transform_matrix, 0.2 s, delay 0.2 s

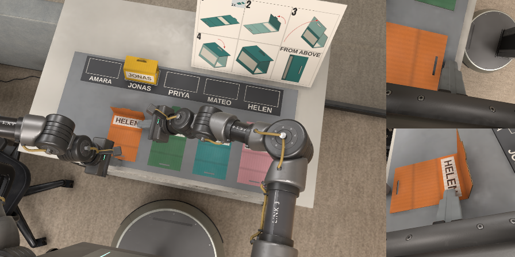R 500 123 801, 1 77 -64, 100 -2 0, 0. L 361 175 799, -1 -34 -94, -100 2 1, 0. Base. Camera 269 -106 1879, 22 5 -97, 17 -99 -1
right matrix: 0.010 1.000 0.012 0.500 0.635 -0.016 0.772 0.123 0.772 0.000 -0.636 0.801; gripper: 0.000
left matrix: -0.019 -1.000 -0.013 0.361 -0.939 0.022 -0.344 0.175 0.345 0.006 -0.939 0.799; gripper: 0.000
base: 0.000 0.000 0.000

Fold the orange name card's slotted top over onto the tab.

right matrix: 0.013 1.000 0.011 0.500 0.642 -0.017 0.766 0.122 0.766 -0.003 -0.642 0.796
left matrix: -0.018 -1.000 -0.013 0.368 -0.939 0.021 -0.344 0.175 0.344 0.006 -0.939 0.802
